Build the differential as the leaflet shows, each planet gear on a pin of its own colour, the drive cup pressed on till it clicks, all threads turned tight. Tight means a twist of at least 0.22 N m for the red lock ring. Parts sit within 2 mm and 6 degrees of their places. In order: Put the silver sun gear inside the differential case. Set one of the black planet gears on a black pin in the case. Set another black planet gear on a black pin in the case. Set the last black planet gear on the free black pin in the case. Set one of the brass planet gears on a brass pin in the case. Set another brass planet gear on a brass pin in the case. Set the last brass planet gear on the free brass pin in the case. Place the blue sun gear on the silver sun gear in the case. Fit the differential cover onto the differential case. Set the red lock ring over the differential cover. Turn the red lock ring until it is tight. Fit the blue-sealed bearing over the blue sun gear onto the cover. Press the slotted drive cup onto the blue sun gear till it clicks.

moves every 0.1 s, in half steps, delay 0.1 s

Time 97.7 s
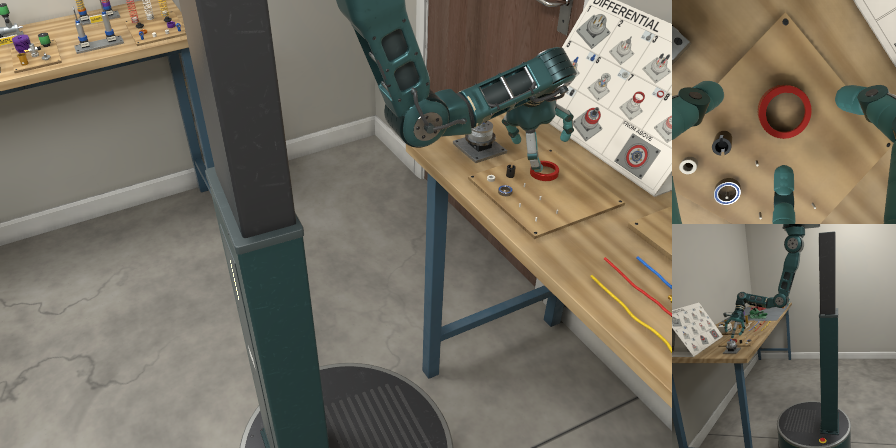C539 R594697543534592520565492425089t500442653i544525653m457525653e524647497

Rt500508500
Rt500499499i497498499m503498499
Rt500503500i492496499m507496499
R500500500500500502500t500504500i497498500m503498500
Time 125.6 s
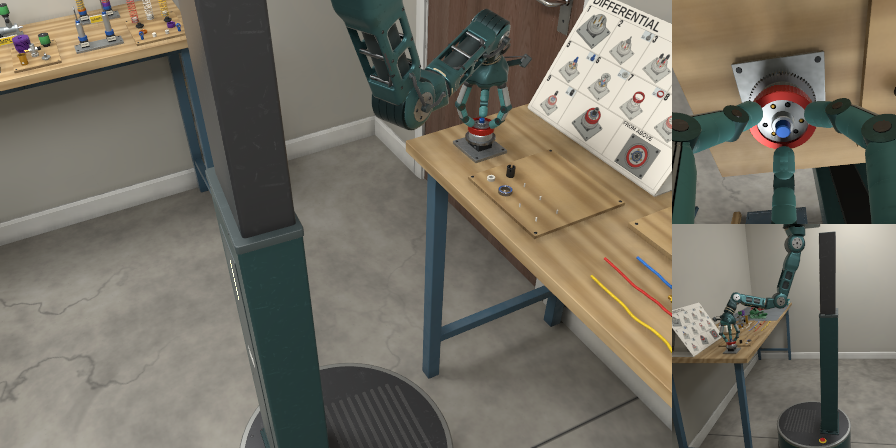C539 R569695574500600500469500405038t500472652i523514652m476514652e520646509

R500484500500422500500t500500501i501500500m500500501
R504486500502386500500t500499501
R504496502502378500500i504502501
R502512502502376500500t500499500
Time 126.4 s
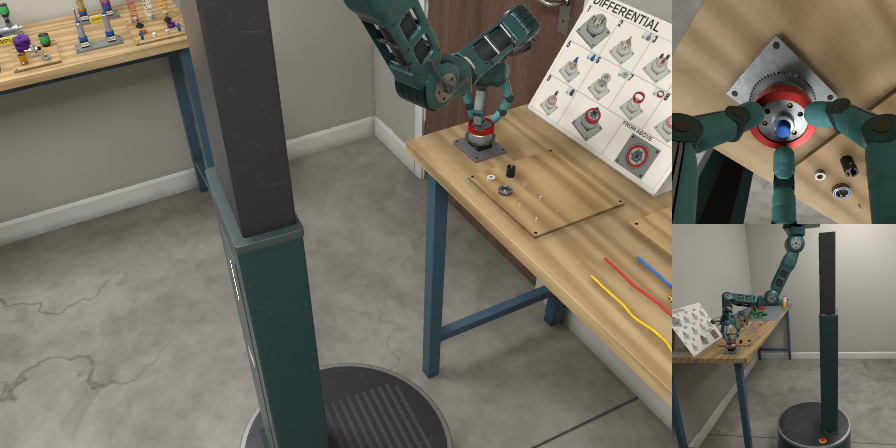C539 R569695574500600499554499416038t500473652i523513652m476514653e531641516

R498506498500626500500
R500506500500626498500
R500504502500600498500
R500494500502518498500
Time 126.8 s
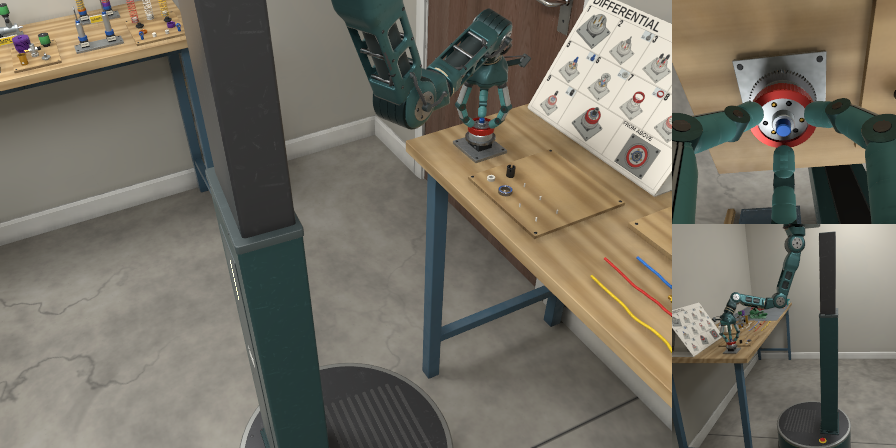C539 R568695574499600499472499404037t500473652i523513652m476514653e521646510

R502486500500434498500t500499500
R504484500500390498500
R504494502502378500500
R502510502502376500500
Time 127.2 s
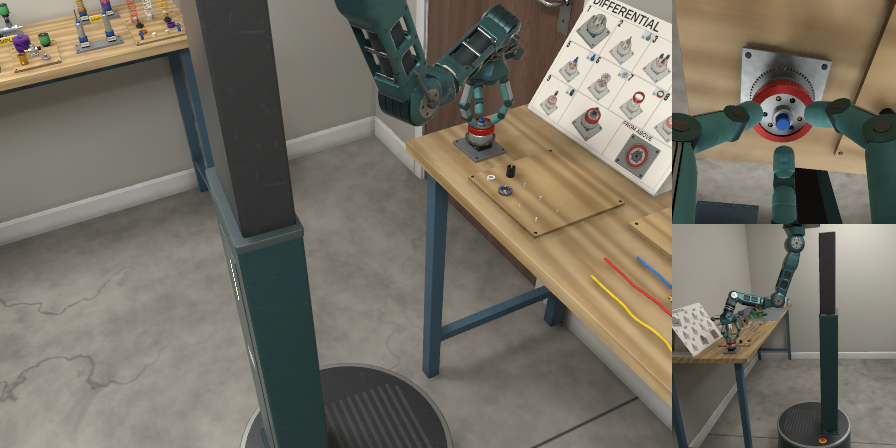C539 R568693574500600499517499401038t500472652i523514652m476514653e523645511

R502518502502392500500t500501500
R500514502500474500500
R500506500500564500500
R498506498500614500500
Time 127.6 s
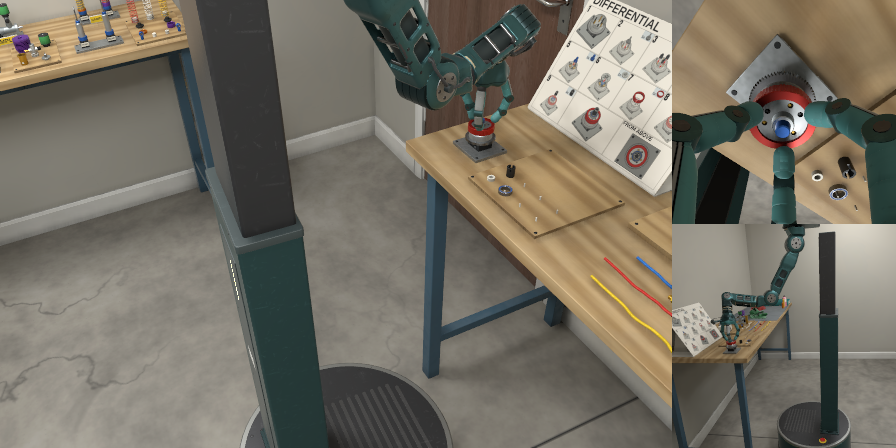C539 R569695574500600499557499418038t500473652i523514652m476514653e531640516

R498506498500626500500
R498506500500626500500
R500506502500614498500
R500496502502536498500
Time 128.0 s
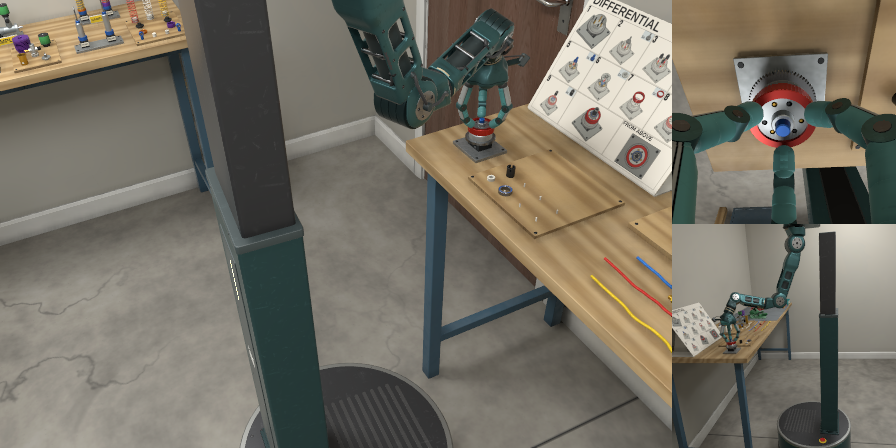C539 R568695574499600499476499403038t500473652i524514652m477514653e521646510

R500486500502448498500
R504484500502394498500
R504492500500378500500
R502506502500376500500
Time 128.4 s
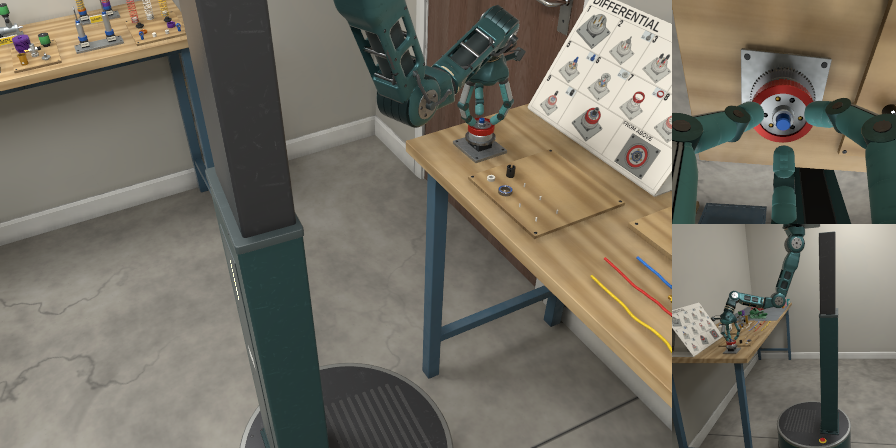C539 R568693574500600500513500401038t500473652i524514652m476514653e523645510

R502518502502382500500
R500516502502456500500
R500508502500550500500
R500506500498608500500
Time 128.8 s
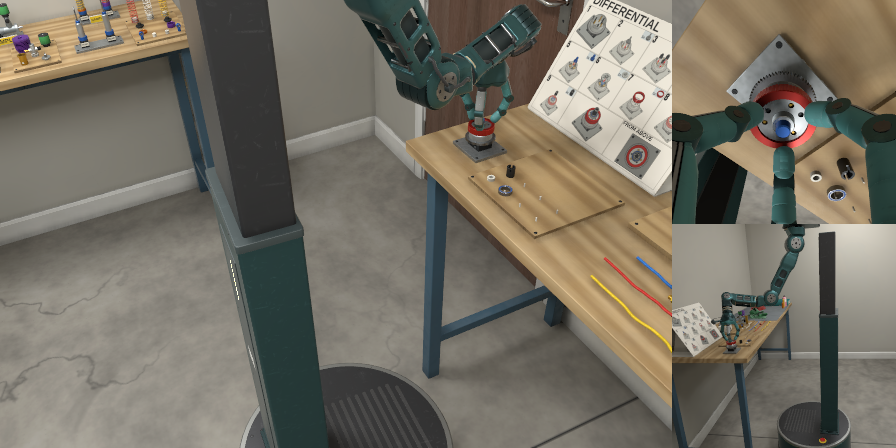C539 R569695574500600500560500420038t500473652i524514652m476514653e531640516

R498506498500626500500
R498506500502626498500
R500506500500620498500
R500498502502554498500
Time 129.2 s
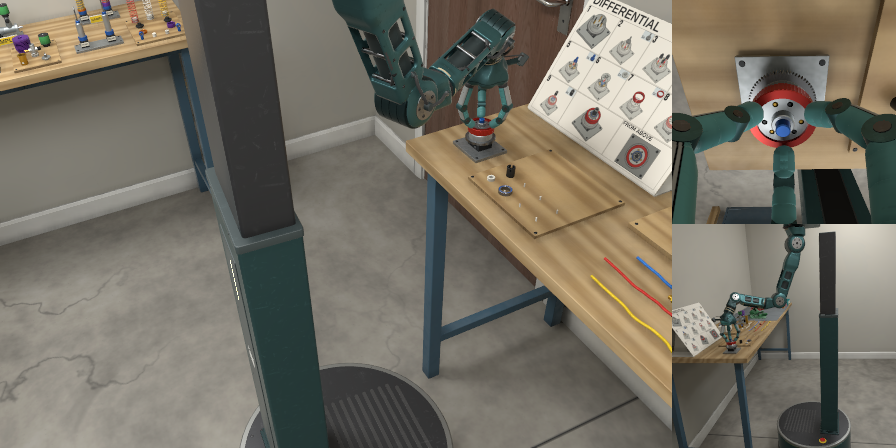C539 R568695574499600499479499402038t500473652i523514652m476514653e522645510

R500488500502462498500t500499500
R502484500500402500500
R504488502500382500500
R504502502502376500500
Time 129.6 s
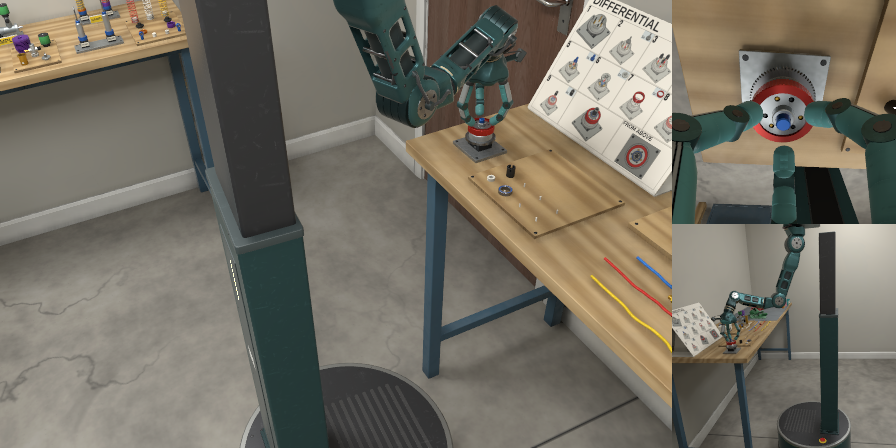C539 R568693574499600499508499400038t500472652i523514652m476514653e522645510

R502518502502376500500t500501500
R500518502502438500500
R500510502500534500500
R500506498500600500500
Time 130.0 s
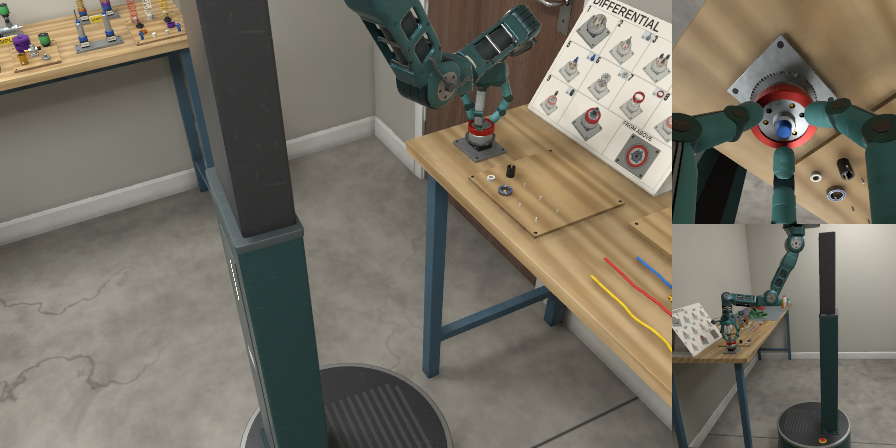C539 R569695574500600500562500422038t500473652i523514652m476514653e531640516

R498506498500624500500
R500506500500626498500
R500506502500624498500
R502506502502596498500t500499501
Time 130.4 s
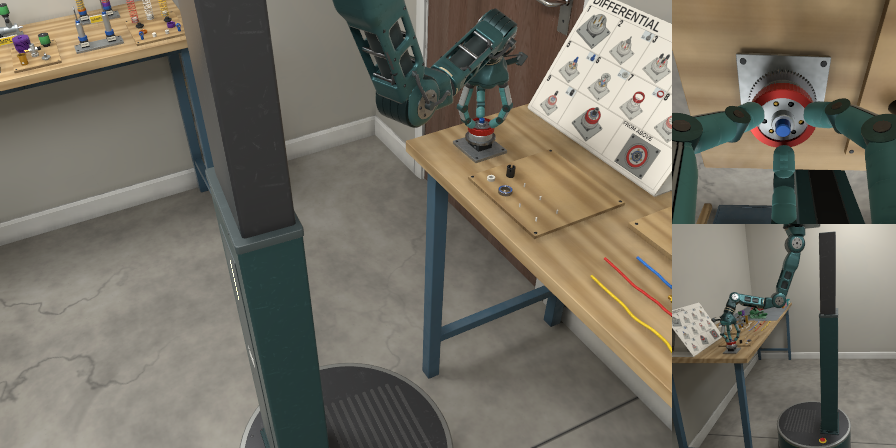C539 R568695574499600499484499401036t500474652i523513652m477513652e522645510

R502506502502552498500i501501501
Rt500498501m499500500
R502506500500504498500
hold
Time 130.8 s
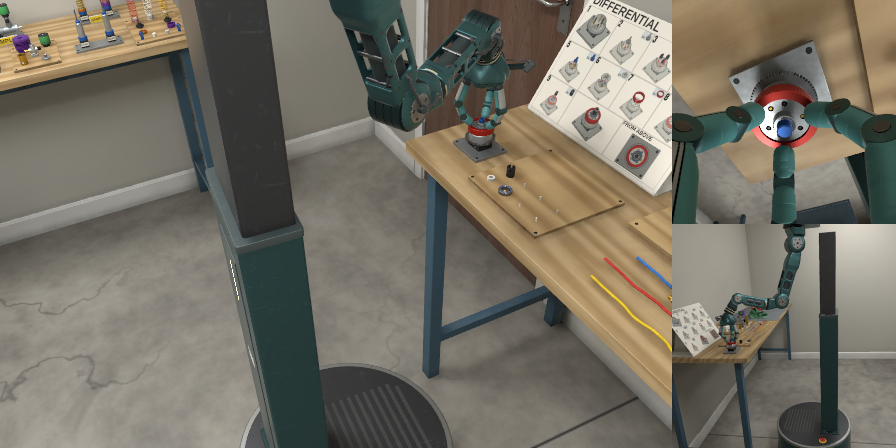C539 R569695574499600500453500412036t500474652i523513652m477513652e518646509

R500500498500476498500t500497501i502501501
R500490498500432500500
R502484500500396500500
R504486502502380500500t500500499i500500499
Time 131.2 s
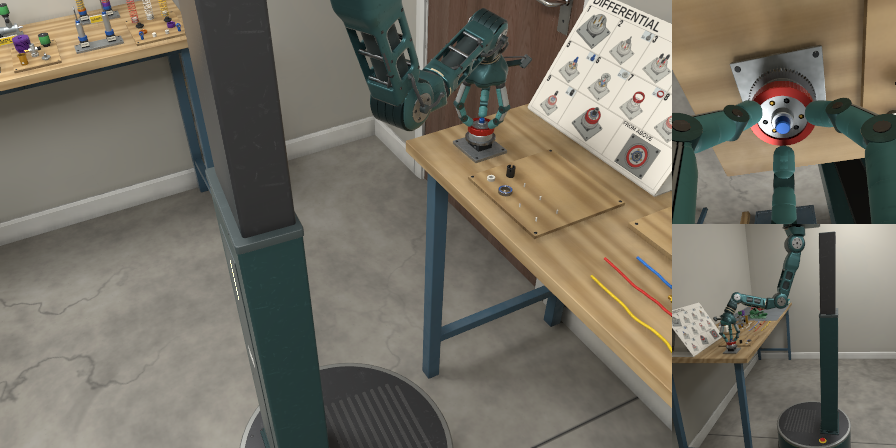C539 R568694574499600499482499402039t500471653i524514653m476514652e520646509

R502500502502376500500t500501499
R502514502502376500500
R502518502502420500500t500501500
R502512500500512500500
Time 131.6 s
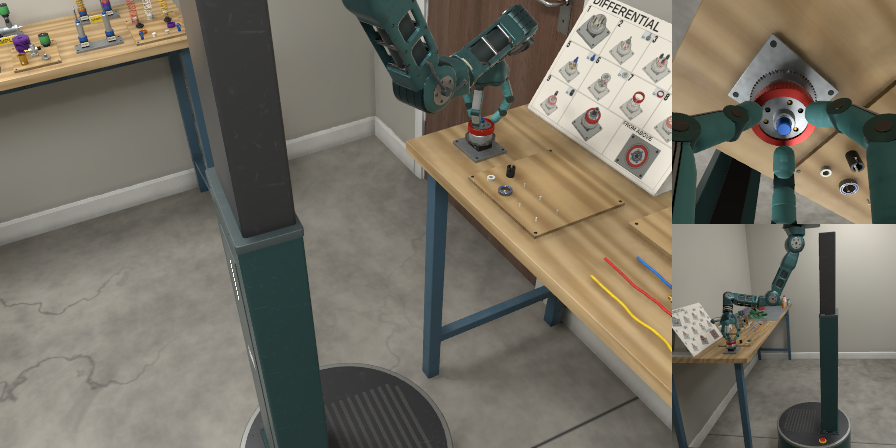C539 R569695574500600500563500422039t500472652i524514652m476514652e530641515

R500506498498586500500
R498506498500618500500i500500501
R498506498500622500500
R498506500500622498500
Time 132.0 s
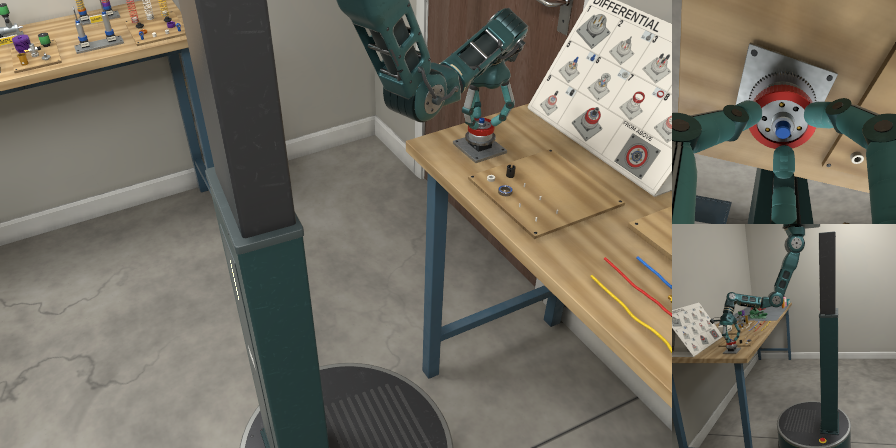C539 R569695574500600499512499401038t500472653i523513652m477513652e526644512

R498504500502600498500
R500504500504556498500t500502499
R500504500502520498500i502501501m499501501
hold
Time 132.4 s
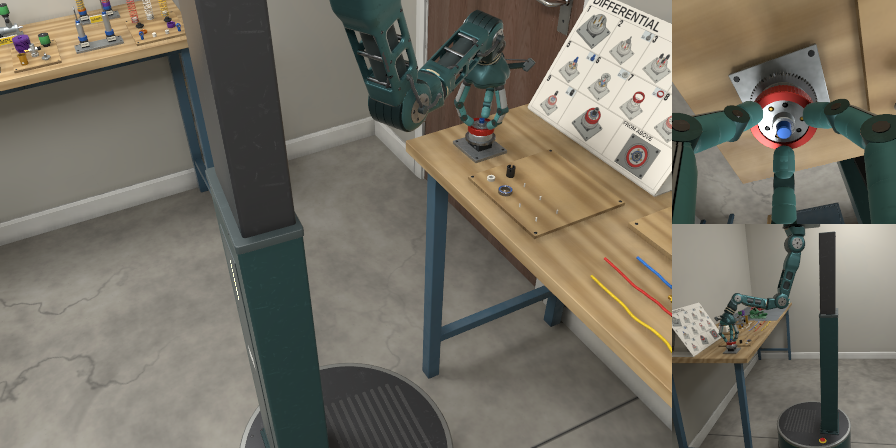C539 R569695574500600500458500409037t500473652i522513652m477514652e519646509

hold
R500496500500484500500t500494500i508505501m494504501
R500490500500462500500t500488501i515508501m487507501
R500490500500430500500t500486500i517510500m485508500
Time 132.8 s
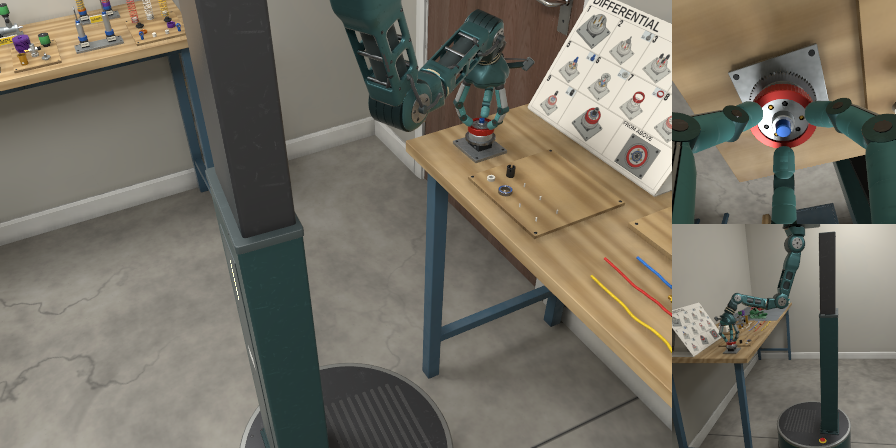C539 R569695574500600499465499406043t500470652i526515653m474515653e519646509

R500494500500404500500t500490500i509505499m491505499
R502496500502392500500i503501499
R502500500502390500500
R502504502502394500500i499499500
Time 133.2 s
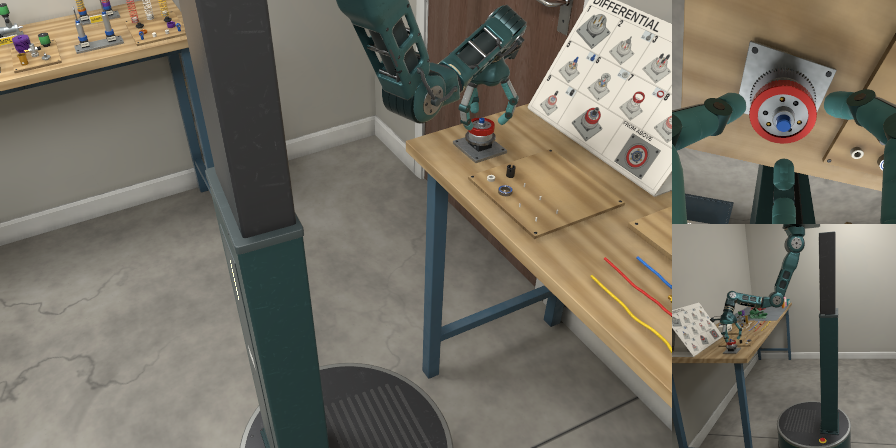C539 R568694574500600499531500405068t500458652i537522652m463521652e525644512

R502510502500400500500
R502516502500408500500m501500500
R500518500500420502500
R500518500500452502500
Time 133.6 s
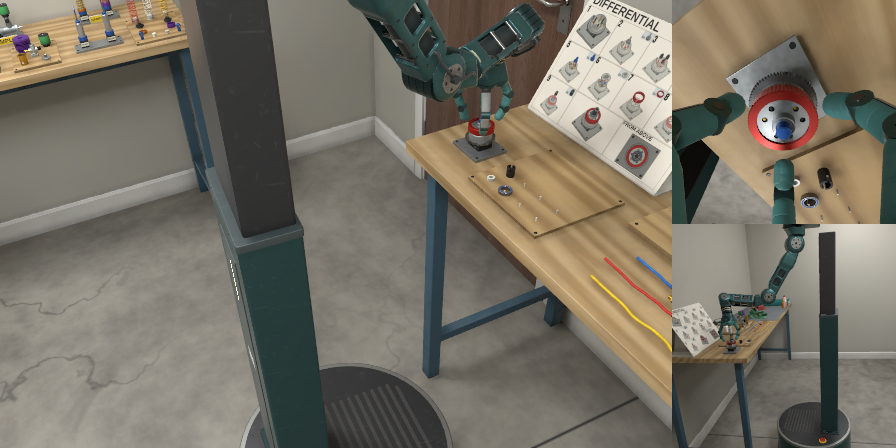C539 R569696574500600500585500447068t500458652i537521652m463521652e534638519

R500516500500482500500
hold
R500504500
hold
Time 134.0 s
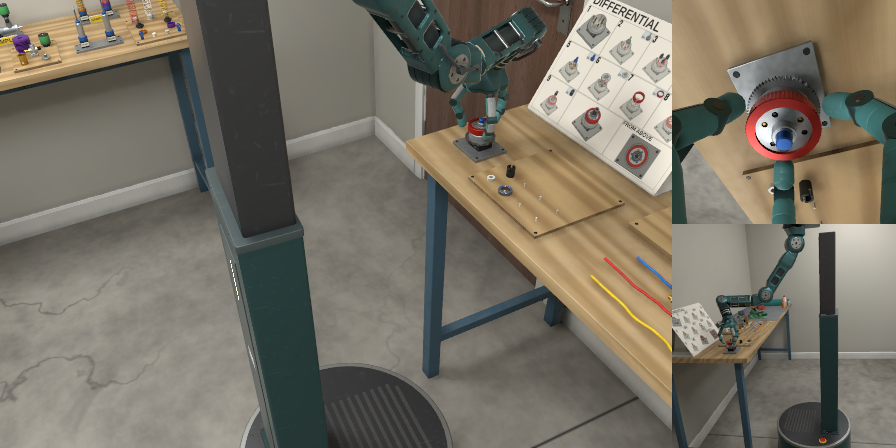C539 R569699574500600500592500460067t500458652i536521652m464521652e537635522

hold
Rt500502500i498499500m502499500
Rt500505500i496498500m504498500
hold
Rt500505500i496498500m504498500
Rt500505500i496498500m504498500
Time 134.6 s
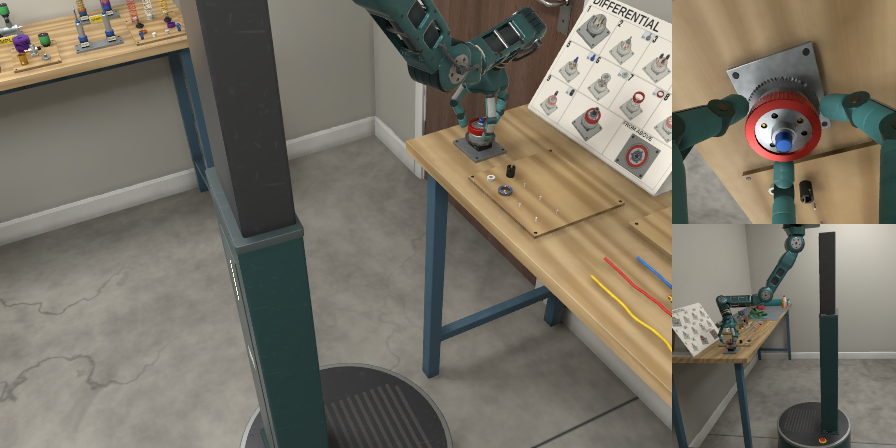C539 R569699574500600500592500460061t500462652i534520652m466519652e537635522

Rt500499500i496498500m504498500
Rt500499500i499500500m499500500
Rt500510497i489493496m511493496
Rt500521493i477486490m523486490
Rt500528489i468481483m532481483
R500498500500502500500i469482484m531482484
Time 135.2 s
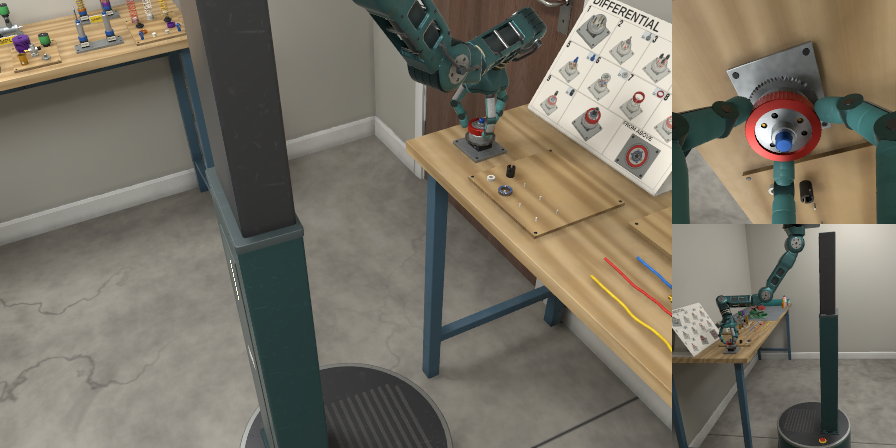C539 R569699574500600500592500460053t500465652i530517652m470517651e537635522

R500498500500514500500
R500498500500526500500
R500498500500534500500
R500498500500536500500
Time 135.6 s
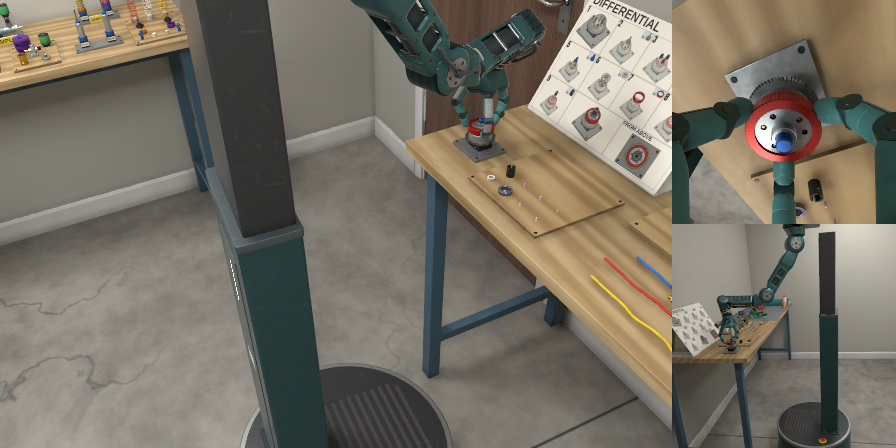C539 R569699574500600500586500449052t500465652i530517651m470517651e536636521

R500498500500536500500
R500498500500536500500
R500500500500496500500
hold
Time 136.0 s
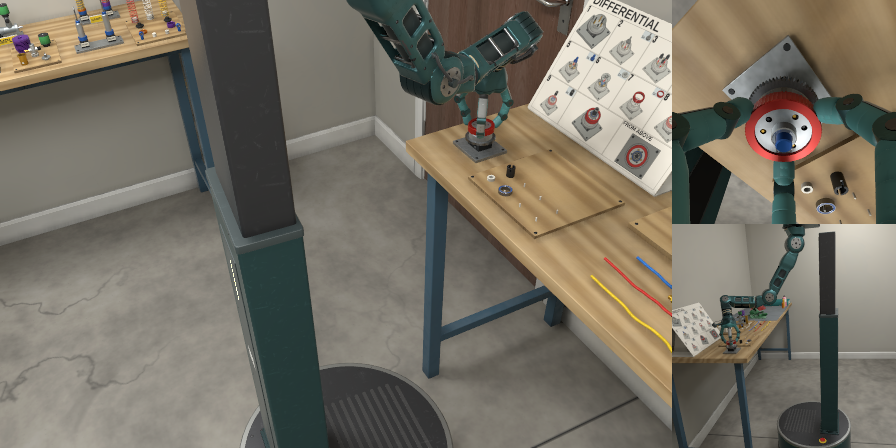C539 R569699574500600500573500431052t500465652i530517651m470517651e533639518

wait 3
Rt500524492i470483485m530483485
Rt500515496i479488492m521488492
Rt500496504i498499503m502499503
Rt500469505i521512505m479512505
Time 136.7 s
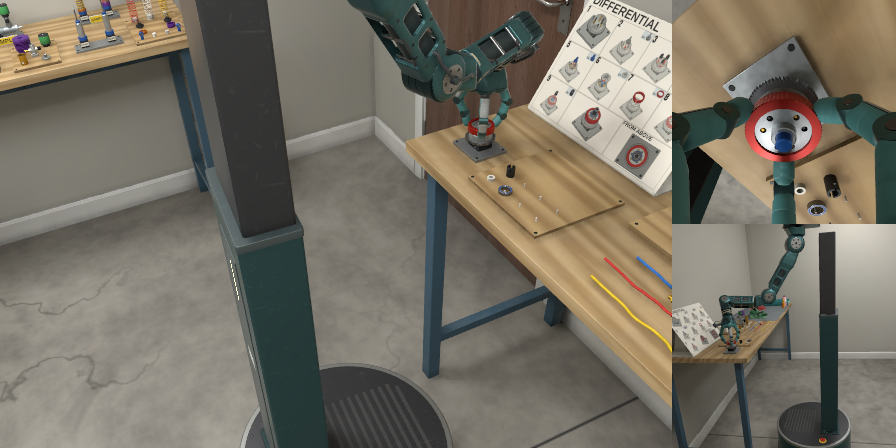C539 R569699574500600500578500438052t500465652i530517652m470517651e534638519

Rt500456501i540523501m462522502
Rt500459497m463521499
Rt500477495m476514496
Rt500490497i512507496m487507496
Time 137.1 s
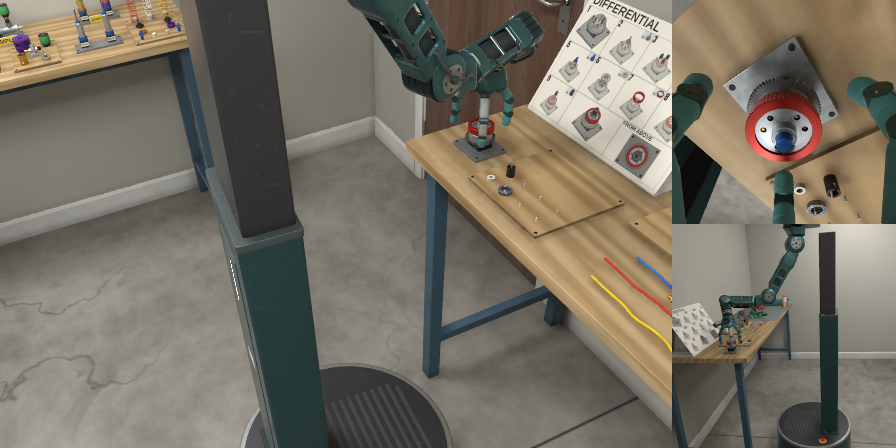C539 R569699574500600500578500438127t500425655i561535656m440535656e534638519

Rt500498499i506503498
hold
R500498500500502500500t500505501i498499500m501499500
R500492498504514500500t500516500i493496500m507496500
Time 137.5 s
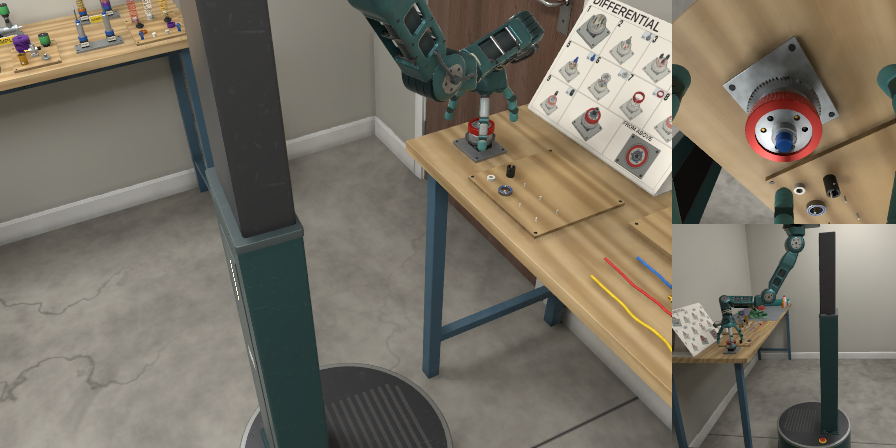C539 R569699574500600500579500438148t500417653i572542652m428542652e534638519

R500484496506528498500t500513500i490494500m510494500
R500476486508538498500t500509499i490494500m510494500
R500472478510540498500t500504500i490494500m509495500
R500476466510540498500t500503500i490494500m510494500
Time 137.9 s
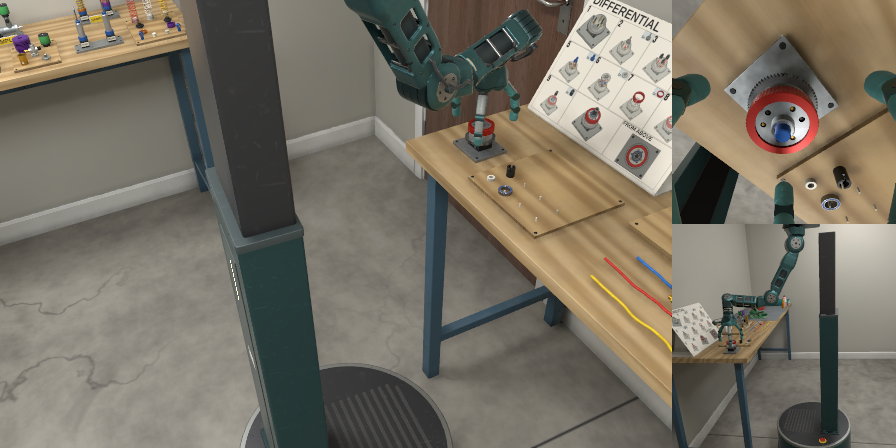C539 R569696573501600503567502426126t500431653i563536653m437536653e531641515

R502482456508538498500t500504500i490494500m510494500
R502488450508538498500t500505500i490494500m510495500
R502494448508538498500t500507500i490494500m510494500
R502500448508540496500t500508500i490494500m510494500
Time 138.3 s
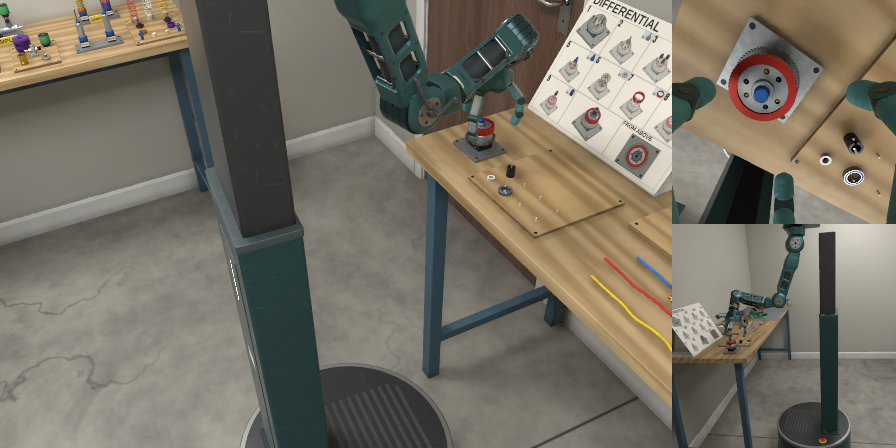C539 R569692565504599509543507410105t500436653i551530653m448530653e523646505

R504504446508540496500t500508500i490494500m510494500
R502506446508538498500t500508500i490494495m510494496
R502508448508538498500t500508500i490494490m510494491
R502510450508538498500t500508500i490494486m510494487
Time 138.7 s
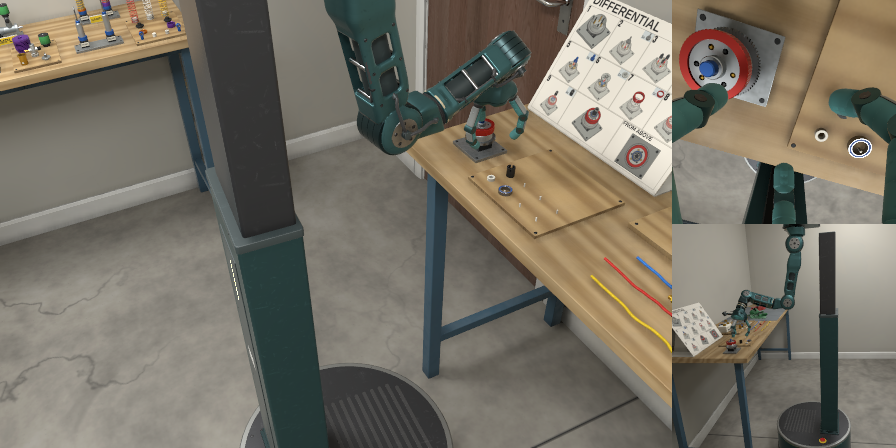C539 R570692554509599514517512402081t500445653i539523652m460523652e512650495

R502512448508538498500t500511496i491495488m510494487
R502514448508538498500t500512491i497498493m504498493
R502516450508540496500t500512488i497498497m503498496
R502516452508540496500t500512487
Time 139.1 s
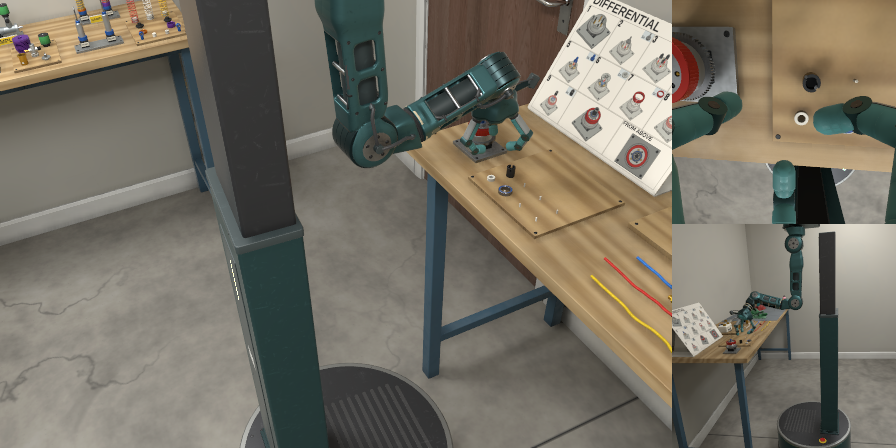C539 R571694543514598517489519402054t500458649i528516637m473516638e501651489

R502518452508538498500t500507498i497498499m503498498
R502520456508538498500t500497503i499500500m501499500
R502520460508540498500t500498500
R502518468508540496500t500502494
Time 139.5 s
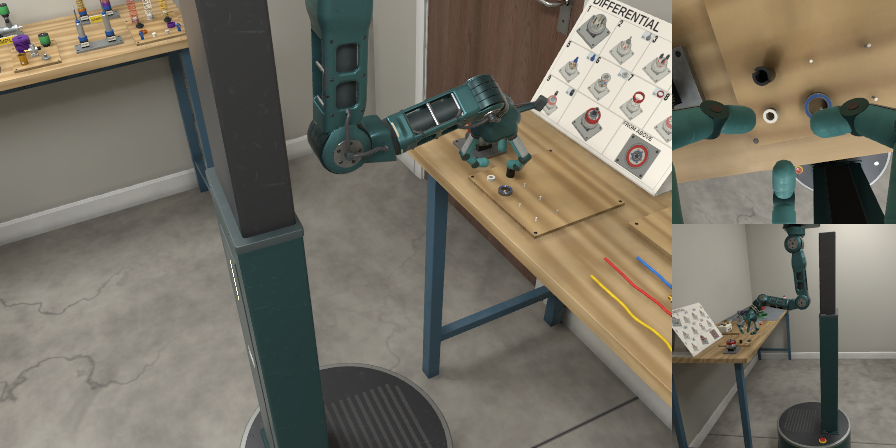C539 R571698533520596518463525411045t500467642i526515636m474515636e491650485

R500518474508538496500t500502497i499499499m501499499
R498518480508538498500t500503499i496498498m504497498
R500518486506536498500t500500499i500500499m500500499
R500512494504524498500t500502498i498499499m502499499
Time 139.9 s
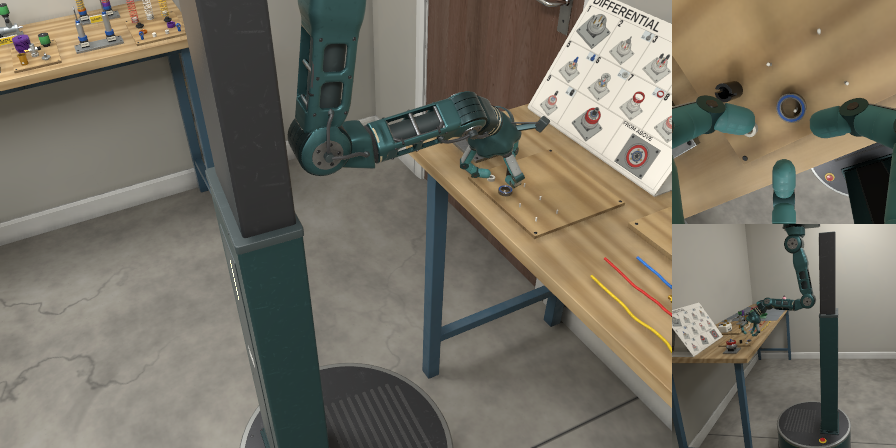C539 R572702527527595518440531426043t500468639i525514636m475514636e483649482

Ri502501501m498501501
Ri502501501m498501501
hold
Rt500503500i499499501m502499501
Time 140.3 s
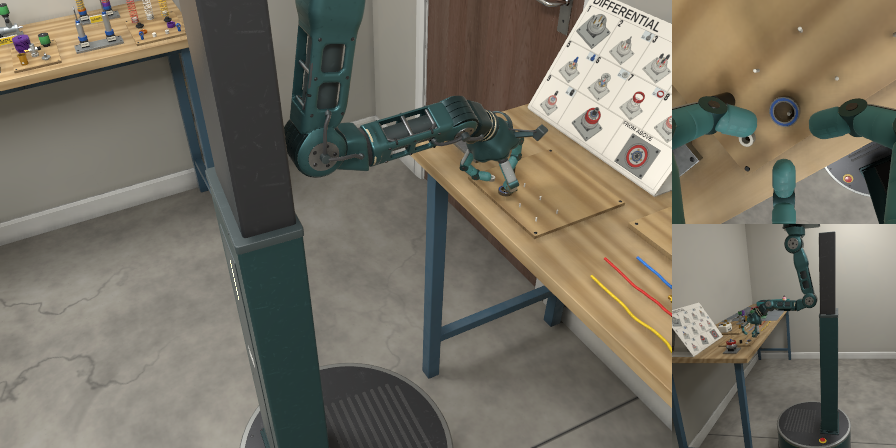C539 R572703527530594516433533434043t500470637i525515636m475515636e482648481

R506504504494500510500t500503499i498499499m502499499
R512508506488500522500t500502500i499499500m501499500
R518512508486500528500t500501499i498499499m502499499
R516516508486500528500t500503499i496498499m504498499
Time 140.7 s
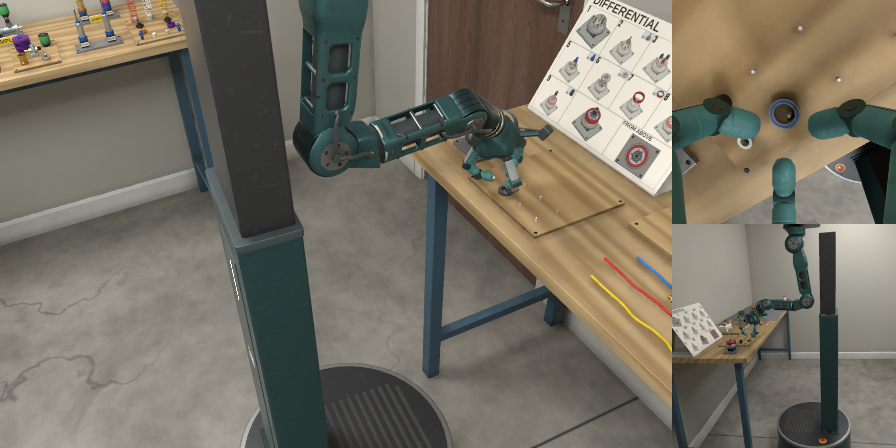C539 R573704527521597511430523432039t500472636i524514636m476514636e487649482

R512518506484500528500t500499500i499500500m501500500
R506520502484500528500t500502500i497499499m503498499
R502520500490500518500t500500501i501501501m499501501
R500520500
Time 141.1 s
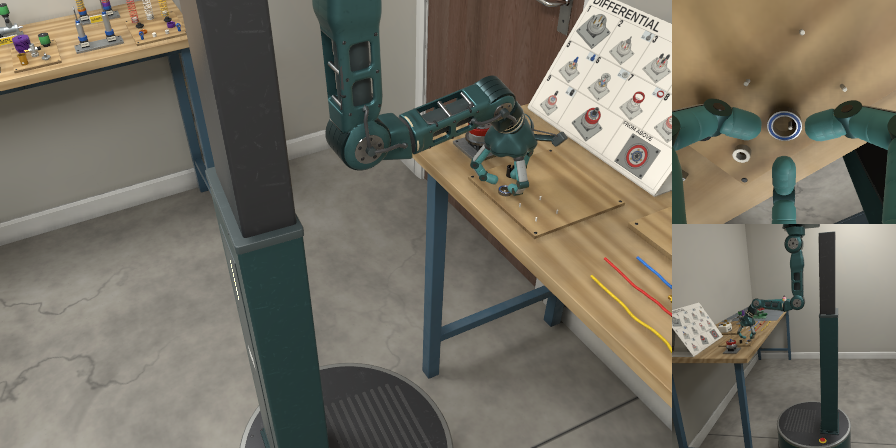C539 R575709528501600500428501431035t500473636i522513635m478512635e500651488

R498518500
R498514500
R500508500
hold
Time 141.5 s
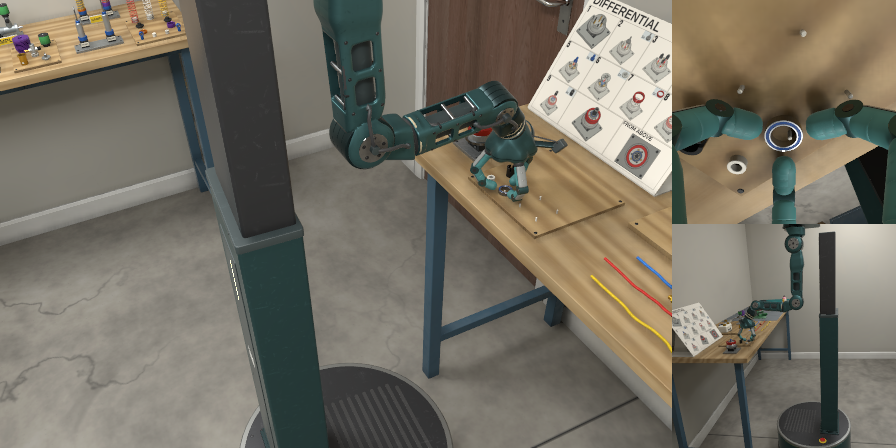C539 R574712528500600500428500431036t500474637i523513636m477513636e501651489

hold
R500500500
Rt500502500i498499500m502499500
Rt500505500i496498500m504498500
Rt500505500
Rt500504500i496498500m504497500
